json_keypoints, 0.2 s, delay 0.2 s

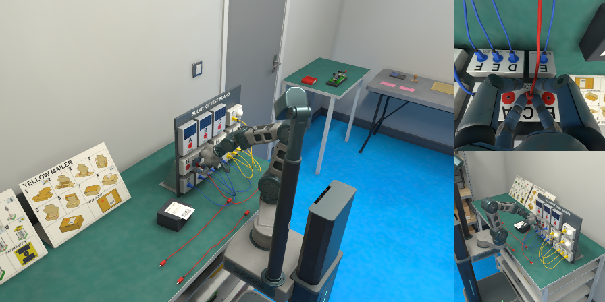R 526 -107 182, 68 3 -74, 48 74 47, 28, tips 0 -28 157, 28 0 158, 0 19 160, -18 0 158. Base. Camera -444 1044 1214, 49 -69 -53, -80 -60 4
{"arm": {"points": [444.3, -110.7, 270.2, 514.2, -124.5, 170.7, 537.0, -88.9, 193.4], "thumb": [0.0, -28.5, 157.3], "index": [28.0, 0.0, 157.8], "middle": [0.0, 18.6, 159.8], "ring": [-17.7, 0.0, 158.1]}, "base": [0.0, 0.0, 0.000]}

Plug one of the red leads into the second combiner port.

{"arm": {"points": [448.7, -110.4, 269.1, 517.7, -125.6, 168.6, 542.5, -86.9, 193.4], "middle": [0.0, 23.6, 159.8], "ring": [-25.7, 0.0, 158.1]}}
